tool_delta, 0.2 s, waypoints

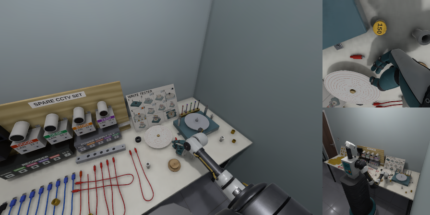R 89 696 476, -79 35 51, 29 94 -19, 14, tips 15 33 124, 24 61 126, 6 61 125, -10 40 66, -21 39 60. Base. Camera 738, 0 62 78, 100 0 0

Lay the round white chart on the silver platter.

R502494523500500499501t500500500i500500500m500499500r500500500l500500500 B501500500
